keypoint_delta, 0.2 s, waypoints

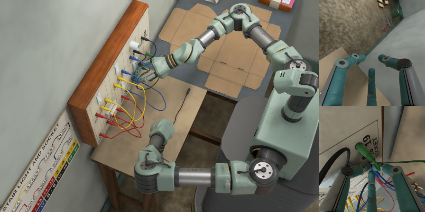R -95 1455 956, -87 43 -23, 43 44 -79, 7, tips 0 -12 147, 10 4 144, -10 6 144. L -59 1610 554, -29 69 -66, -28 -72 -63, 36, tips 0 26 147, 23 -13 147, -22 -13 147. Base. Camera 1660, 0 87 49, 100 0 0

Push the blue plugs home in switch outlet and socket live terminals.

R499499501494493513508508485t500491500i509507504m491506503 L501499499497498498500504504t500500500i500500500 B500500500
